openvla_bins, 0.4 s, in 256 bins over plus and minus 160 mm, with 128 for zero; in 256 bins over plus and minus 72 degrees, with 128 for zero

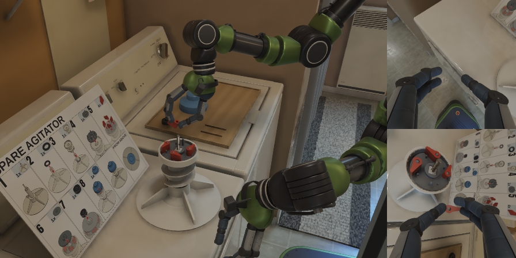R -46 -25 1042, -55 81 21, -83 -51 -21, 18, tips 0 -18 145, 12 13 145, -12 22 147. L 67 244 785, -47 82 32, -39 -52 76, 36, tips 0 27 146, 12 -26 147, -12 -26 147. Base. Camera 776, 1 -83 -56

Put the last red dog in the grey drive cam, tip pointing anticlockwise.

139 132 95 110 159 115 7 128 128 128 128 128 128 128 127 127 128 128 128 128 128 128 73 128 128 128 128 128 128 128 128 128 128 128 128
